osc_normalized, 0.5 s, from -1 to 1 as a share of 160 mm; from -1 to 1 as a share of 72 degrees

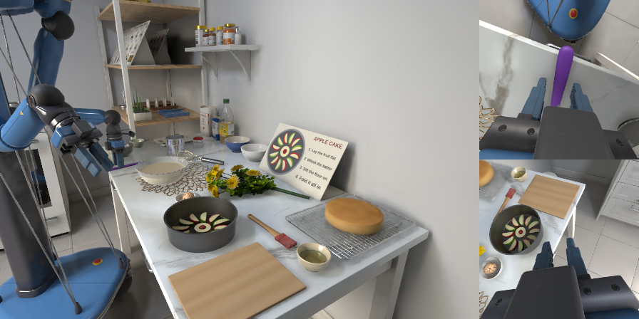R 481 -409 252, 65 -31 -70, -43 -90 0, 25. L 237 222 25, 0 0 -100, -66 75 0, 42. Base. Camera 816 -1052 502, 0 94 -34, 100 0 0

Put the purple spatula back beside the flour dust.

[0.000, 0.000, 0.000, 0.000, 0.000, 0.000, 0.46, 0.283, 0.018, 0.571, 0.013, -0.076, 0.009, 0.10, 0.000, 0.000, 0.000]
